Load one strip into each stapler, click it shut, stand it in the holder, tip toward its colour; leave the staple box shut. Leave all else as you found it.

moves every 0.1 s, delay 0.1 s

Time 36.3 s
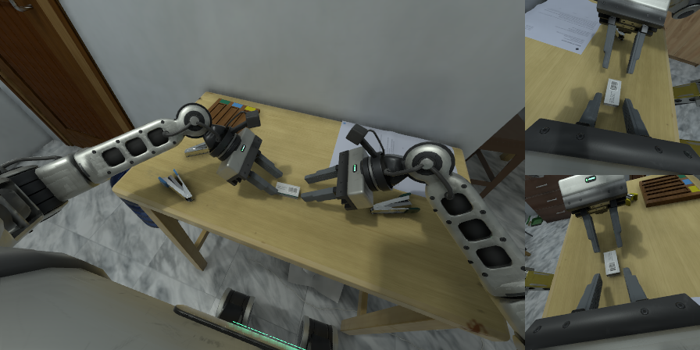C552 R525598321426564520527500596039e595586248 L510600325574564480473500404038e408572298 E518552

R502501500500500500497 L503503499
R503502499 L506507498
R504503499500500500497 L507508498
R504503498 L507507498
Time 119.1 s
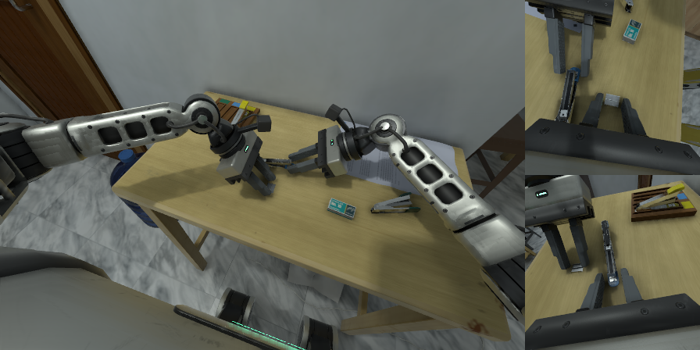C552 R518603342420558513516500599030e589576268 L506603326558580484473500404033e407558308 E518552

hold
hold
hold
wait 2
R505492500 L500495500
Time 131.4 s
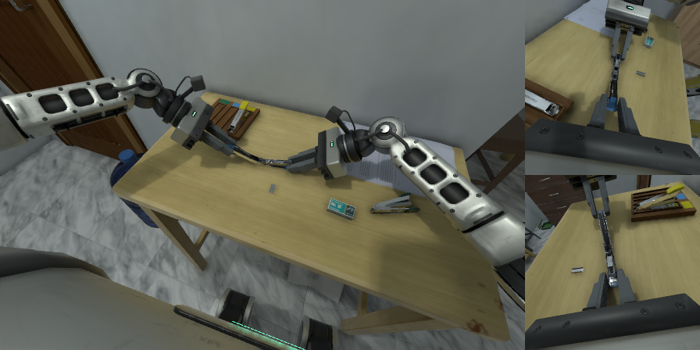C552 R518603341419557514517500598018e592574268 L484593347575565487483500401019e394547301 E518552

L526478495501500503500
L530483494501500503500e513496515
L533490494500500503500e518498518
L534496494500500503500
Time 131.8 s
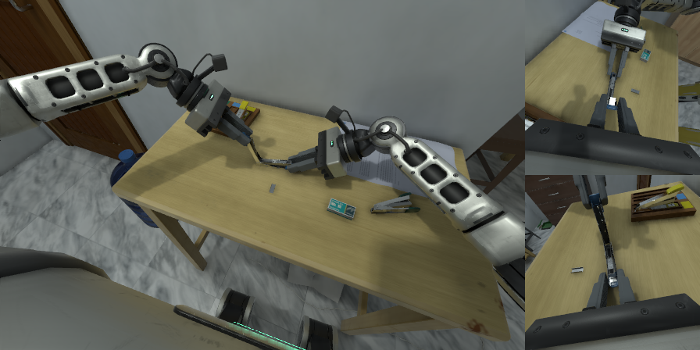C552 R518603342419557514517500598018e592574268 L495584346572569488483500401019e398545306 E518552

L534502494501500503500
L534508494501500503500
L531514495500500503500
L527517495500500503500
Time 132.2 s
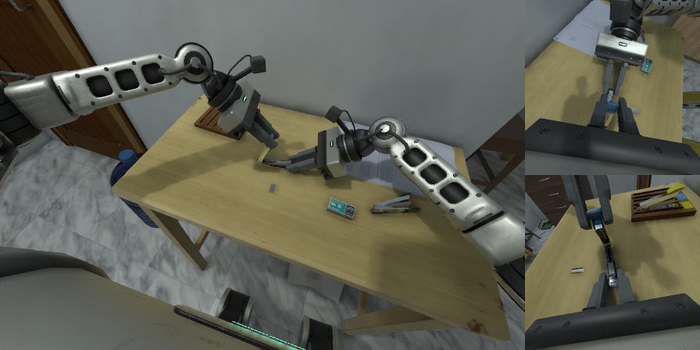C552 R518603341419557514517500598018e592574268 L510585343568572489483500401019e408546314 E518552

L521518496500500503500
L516516497501500502500
L509509499
L503502500500500500500
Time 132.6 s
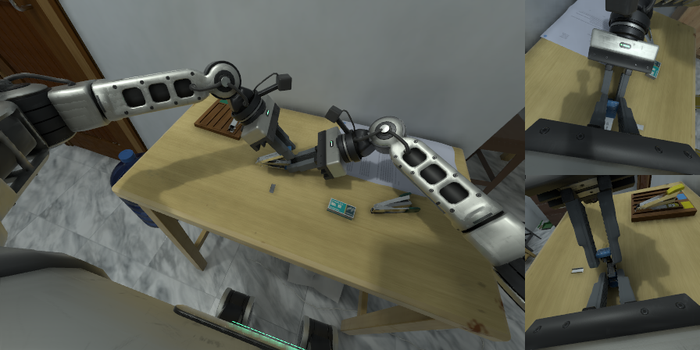C552 R518603341419557514517500599018e592574268 L519592341565575489483500401019e417549318 E518552

hold
hold
R500500500500500500513 L500500500
hold
hold
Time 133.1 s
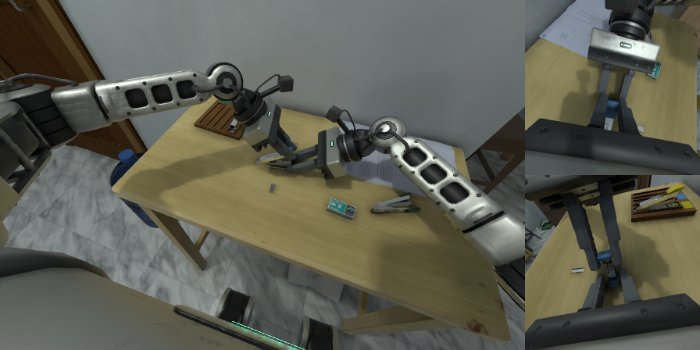C552 R518603341419557514517500598031e592574268 L519593341565575489483500401019e417550318 E518552

hold
R506496499 L502503500500500502500
R517489498 L506509499501500504500
R526485496 L508513498501500506500
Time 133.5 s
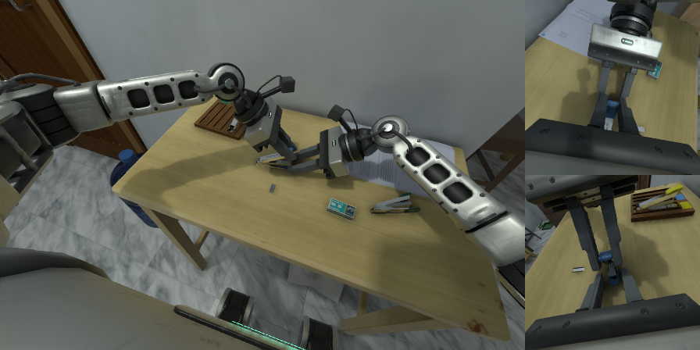C552 R520601341419557514517500598031e592573267 L520594341563577489483500401019e418550319 E518552

R528485495500499499500 L507514498501500506500
R521488496 L506514499501500504500
R510494499 L505513499500500503500
L503509499
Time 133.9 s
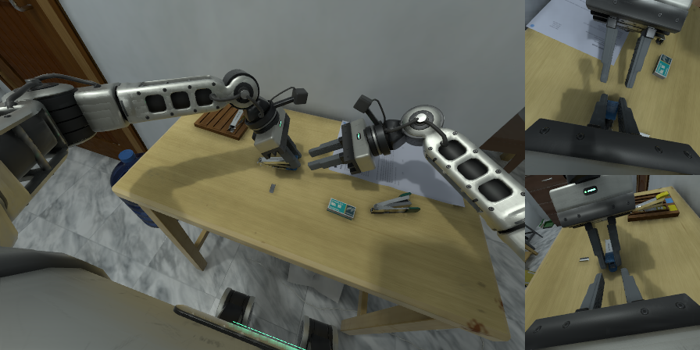C552 R530596340420558514517500599031e599570265 L523599341558581490483500401019e423550321 E518552

L501504500
L500502500500500500510
L500502500500500500509
hold
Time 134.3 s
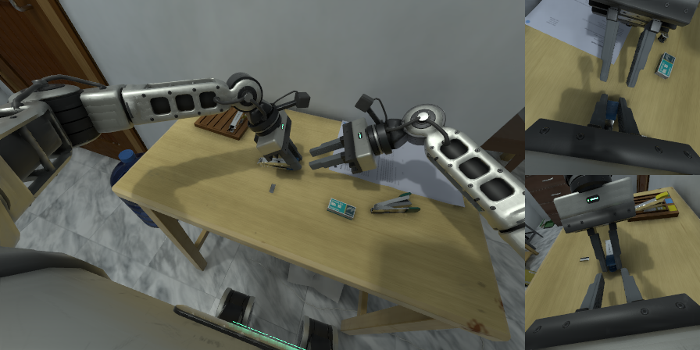C552 R530596340419558514517500599031e599570265 L523601341556582490483500401029e425551321 E518552

hold
L498497501
L494494501
L491492501
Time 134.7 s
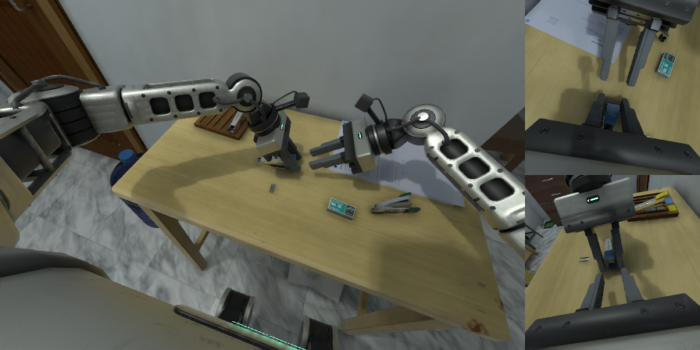C552 R530596340419558514517500599031e599570265 L523601341557582490483500401028e425551321 E518552

L490492502
L492493502
hold
L499499500
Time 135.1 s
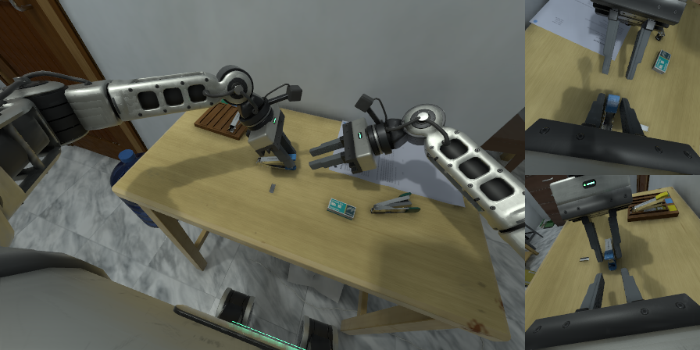C552 R530596340419558514517500599031e599570265 L519597341557582490483500401028e421549320 E518552

hold
hold
L500500500500500500488
hold
hold
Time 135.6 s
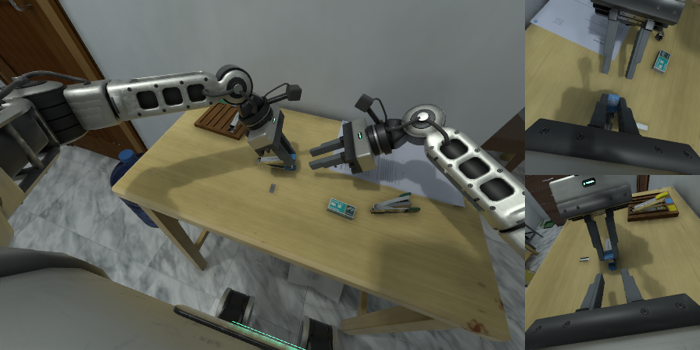C552 R530596340419558514517500599031e599570265 L519597341557582490483500401018e421549320 E518552

hold
L500500500500500500496
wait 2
R520498486500498496504 L500490500
R541496472499495491500 L498479502500498500500
R549494467499494489500 L493476511500492500500
R547494468499494488500 L485481521500486500500
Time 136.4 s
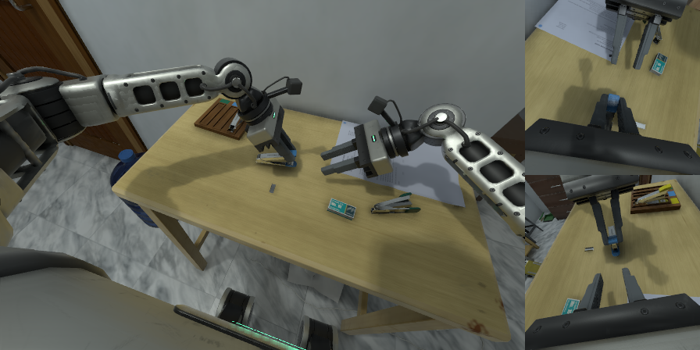C552 R539595334423563511513500599035e605568260 L519593342557582491484500401018e420547320 E518552

R547495468499494488500 L476485535500477500500e482485495
R548494467499493489500 L469488544500469500500e480485493
R549494467498493489500 L465490549501466500500e482490492
R545495470498494489500 L463491550501465500500
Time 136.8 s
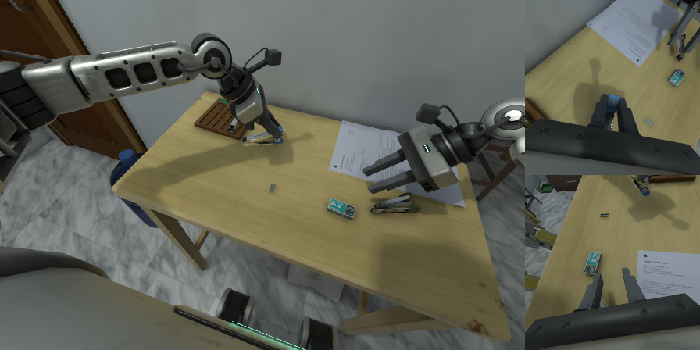C552 R560592320435575504505499600035e617560249 L509586356557582510518500402018e413542318 E518552

R528496482 L462490551500465500500
R509498493500498498500 L461490550500465500500
R501500499 L461491549500465501500
R500501500 L462492546500467501500
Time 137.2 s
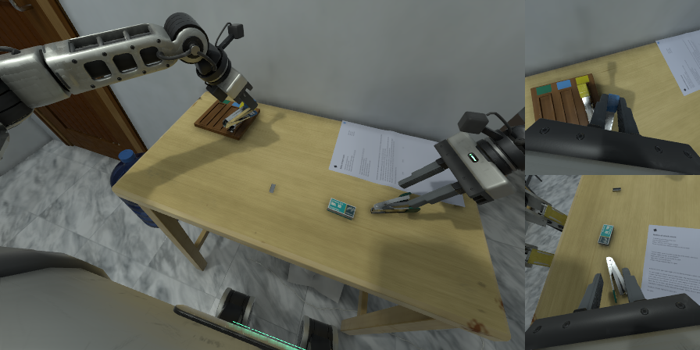C552 R572591312442582500499500600035e621555242 L492582378544582538565500424018e409539316 E518552

L470496536501473500500
L479502525501481500500
L490508513500490500500
L497512504
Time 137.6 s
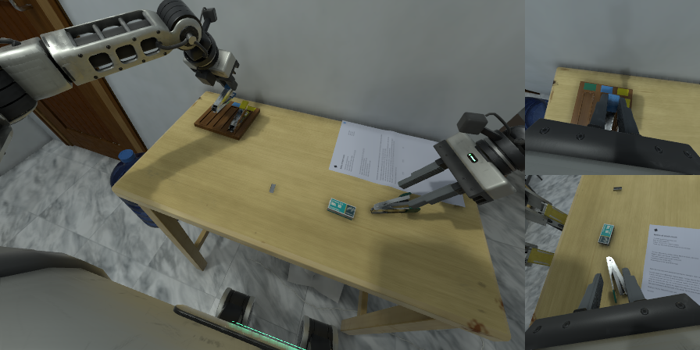C552 R572591312442582499499500600035e621555243 L478580394525582552590500457018e411538318 E518552

L499508500
hold
L501500500500500500500
hold
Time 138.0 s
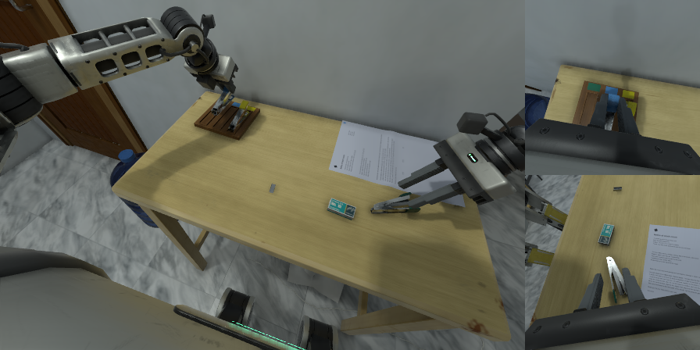C552 R572591312442582499499500600035e621555243 L477583395524582553591500459018e411539318 E518552

R497501500 L500502500
R484509499 L500511499
R471519499 L500521500
R473521499 L501521500
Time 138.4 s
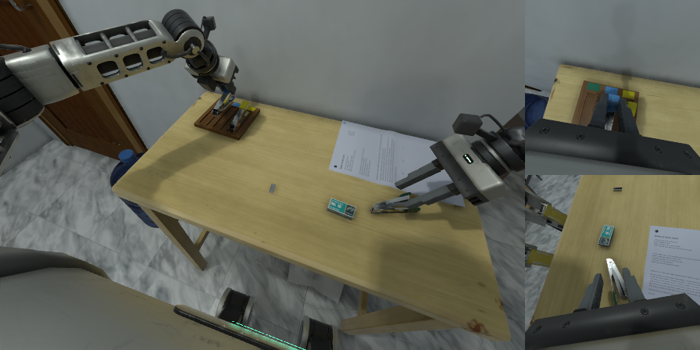C552 R569592311442582499499500600035e621556243 L478585395524582553591500459018e411540318 E518552

R483518499 L501515500
R493516500500500500500 L500511500
R498515500 L500509500
R500509500
